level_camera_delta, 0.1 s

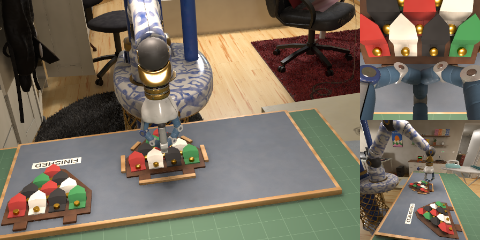R -90 631 993, 0 100 0, 92 0 -39, 0, tips 0 -5 131, 6 4 131, -5 4 131. Base. Camera 707, -4 49 87, 100 8 0

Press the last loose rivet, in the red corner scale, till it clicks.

R500499500500500500500t500498500i500501499m500501499 B500500500
